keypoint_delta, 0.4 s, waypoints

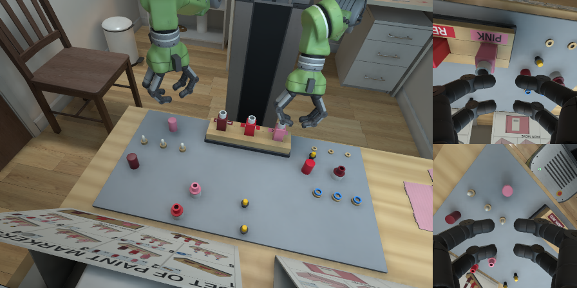R -96 412 518, 0 100 0, 83 0 55, 22, tips 19 -19 131, 18 19 131, -18 18 131, -18 -18 130. L 234 465 480, -4 94 -35, 99 0 -11, 22, tips 19 19 130, 18 -19 131, -18 -18 130, -18 19 130. Base. Camera 1326, 3 76 65, 100 -4 0

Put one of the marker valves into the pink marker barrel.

R500500500t500500500i500500500m500500500r500500499 L542512476444506511469506574t500499500i500499500m500500500r500500500 B500500500
